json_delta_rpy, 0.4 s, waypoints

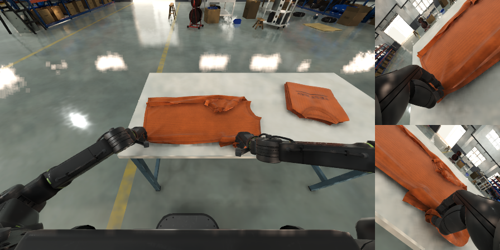R 432 -235 851, 9 0 -100, 100 0 9, 0, tips 14 40 100, 16 52 106, 4 49 105, -10 44 103, -23 45 92. L 465 213 843, 7 0 -100, -100 0 -7, 0, tips 16 -42 101, 19 -50 106, 3 -43 103, -11 -42 103, -23 -43 92. Base. Head 0 50. Camera 130 0 1359, 64 0 -77, 0 -100 0

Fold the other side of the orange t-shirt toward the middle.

{"right": {"position": {"x": -2.6, "y": -3.1, "z": 21.0}, "rotation": {"roll": 0.0, "pitch": 0.6, "yaw": -0.1}, "thumb": {"thumb_x": 3.1, "thumb_y": 24.4, "thumb_z": -15.7}, "index": {"index_x": 1.0, "index_y": -23.4, "index_z": -10.4}, "middle": {"middle_x": 0.2, "middle_y": -10.5, "middle_z": -4.9}, "ring": {"ring_x": 0.0, "ring_y": 0.5, "ring_z": -0.1}, "little": {"little_x": -0.4, "little_y": 0.4, "little_z": 0.0}}, "left": {"position": {"x": 1.0, "y": 0.1, "z": 13.7}, "rotation": {"roll": 0.0, "pitch": 0.1, "yaw": -0.5}, "thumb": {"thumb_x": 1.8, "thumb_y": -24.6, "thumb_z": -16.6}, "index": {"index_x": -3.4, "index_y": 23.7, "index_z": -11.1}, "middle": {"middle_x": 1.0, "middle_y": 6.2, "middle_z": -3.6}, "ring": {"ring_x": 0.0, "ring_y": 0.9, "ring_z": 0.0}, "little": {"little_x": 0.1, "little_y": 0.1, "little_z": 0.0}}, "base": {"forward": -0.1, "left": 0.0, "turn_left": 0.0}}
